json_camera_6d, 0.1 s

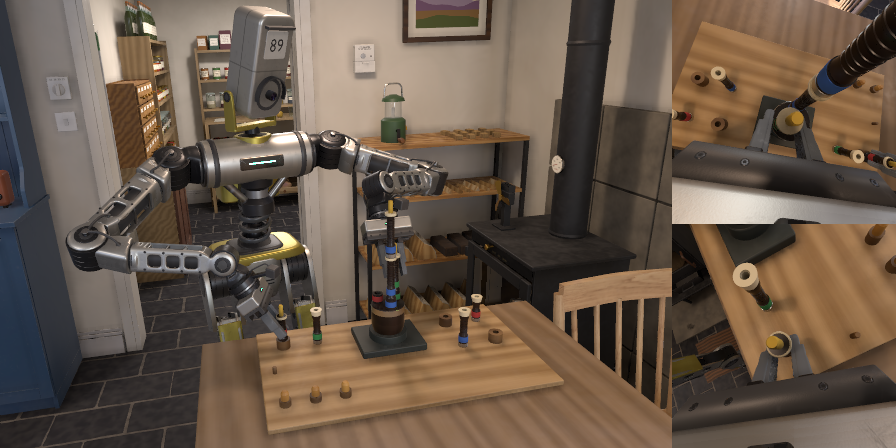R -125 244 1195, 58 78 23, -5 32 -95, 18. L 133 107 1178, 16 95 -27, -97 11 -21, 29. Base. Camera 658, -4 -95 -31
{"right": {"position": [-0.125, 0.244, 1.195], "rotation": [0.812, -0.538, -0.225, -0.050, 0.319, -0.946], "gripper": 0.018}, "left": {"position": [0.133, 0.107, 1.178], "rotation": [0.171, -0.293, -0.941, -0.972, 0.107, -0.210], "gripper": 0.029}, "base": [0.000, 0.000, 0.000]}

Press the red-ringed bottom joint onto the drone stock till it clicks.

{"right": {"position": [-0.125, 0.244, 1.195], "rotation": [0.812, -0.538, -0.225, -0.051, 0.320, -0.946], "gripper": 0.000}, "left": {"position": [0.133, 0.107, 1.178], "rotation": [0.171, -0.293, -0.941, -0.972, 0.108, -0.210], "gripper": 0.029}, "base": [0.000, 0.000, 0.000]}
